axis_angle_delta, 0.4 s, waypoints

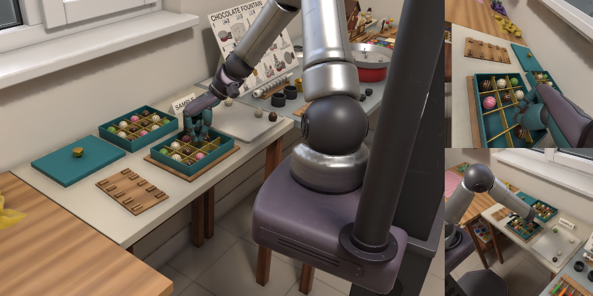R 476 -183 803, -3 4 -100, 82 57 0, 0, tips 15 41 125, 16 54 126, 6 43 75, -10 40 66, -21 39 59. Camera -114 718 1430, 42 -74 -52, -86 -50 2

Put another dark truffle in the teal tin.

position: 0.1 -3.0 1.4; rotation: -0.65 -0.50 0.57 2.8; thumb: 0.0 0.6 -0.2; index: 0.1 -0.6 -0.2; middle: 0.0 0.0 -0.3; ring: 0.0 0.0 -0.3; little: 0.1 0.0 -0.3
